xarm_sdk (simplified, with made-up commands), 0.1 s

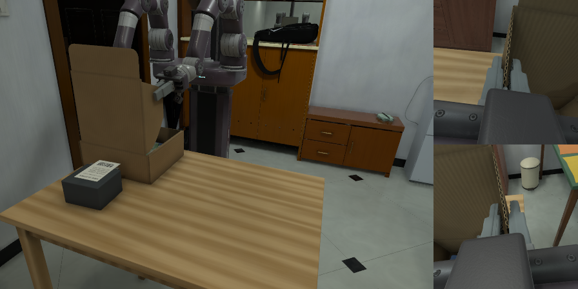R 638 -131 280, 96 12 -27, 12 -99 0, 13. L 638 134 284, 96 -11 -25, -11 -99 0, 12. Base. Camera 1381 616 510, -86 -32 -41, -36 93 4
right.set_servo_cartesian([638.1, -130.5, 279.7, 179.0, -74.3, 8.1])
right.set_gripper_position(121)
left.set_servo_cartesian([638.0, 133.6, 283.6, -180.0, -75.6, -6.3])
left.set_gripper_position(110)
base.move(0.0, 0.0, 0.0)

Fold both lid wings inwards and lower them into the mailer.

right.set_servo_cartesian([639.1, -120.7, 279.4, 178.3, -74.8, 2.4])
right.set_gripper_position(119)
left.set_servo_cartesian([638.3, 124.9, 283.5, -178.9, -75.6, -0.9])
left.set_gripper_position(107)
base.move(0.1, 0.0, 0.0)
